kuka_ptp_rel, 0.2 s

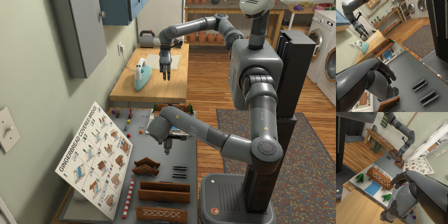R joints 49 96 -43 120 131 -66 -59, 474 -245 1008, 0 0 -100, 0 100 0, 75, tips 17 1 124, 28 92 125, 6 93 125, -13 40 67. L joints -1 75 -2 123 108 -76 -60, 426 280 908, -1 -1 -100, 0 100 -1, 19, tips 17 -29 124, 25 -64 125, 6 -64 124, -13 -40 67. Torso joints 642. Base. Camera 347 1065 1638, 8 -82 -56, -100 -9 -1

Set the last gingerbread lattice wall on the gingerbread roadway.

L: PTP_REL {A1 -4.28, A2 1.01, A3 5.13, A4 -6.40, A5 3.28, A6 -3.69, A7 -7.97}
L: GRIP(19.1)
